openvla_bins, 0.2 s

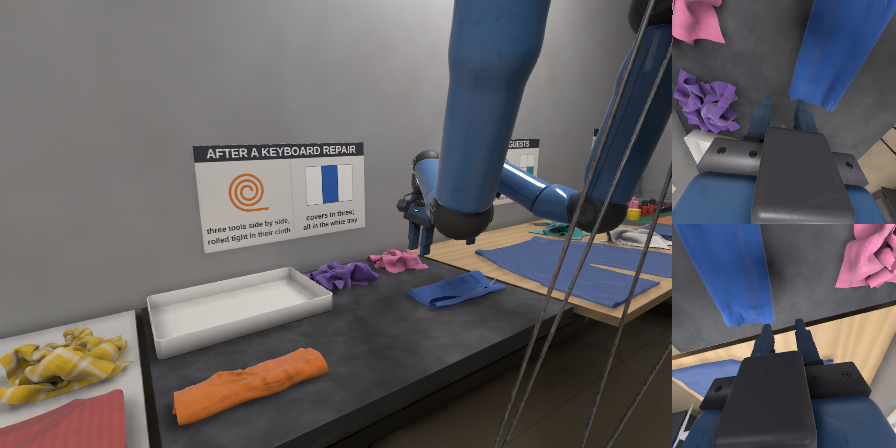R 378 41 1041, -3 95 31, -51 -28 81, 32. L 225 64 959, -3 95 31, 51 28 -81, 34. Base. Camera 388, -4 -98 -20

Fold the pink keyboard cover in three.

117 115 140 128 128 128 88 125 113 147 129 128 129 84 128 128 128
